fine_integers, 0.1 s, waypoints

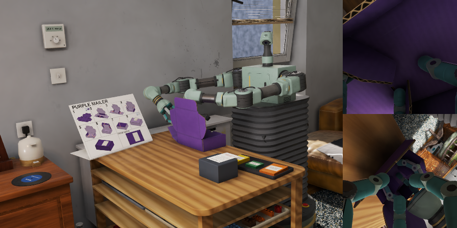R 547 -233 851, -26 73 -64, -22 60 77, 32, tips 0 -25 147, 20 12 146, -20 11 147. L 555 -90 763, 0 -5 -100, 4 100 -5, 56, tips 0 36 146, 31 -19 146, -31 -19 147. Base. Camera 1780 1462 1312, -56 -80 -20, -81 58 -6
54729,-23328,85122,4651,-26805,-12628,3153,0,-2490,14744,2014,1151,14644,-2026,1129,14692,55503,-8973,76306,-665,-31388,716,5644,0,3583,14555,3125,-1857,14636,-3137,-1861,14664,0,0,0

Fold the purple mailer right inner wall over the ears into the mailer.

54300,-25741,83815,7560,-27716,-12456,3045,0,-2310,14646,1964,1143,14648,-1978,1088,14694,55524,-11126,78972,-708,-31370,908,6439,0,4083,14655,3525,-2057,14636,-3398,-1918,14687,4,-6,-3
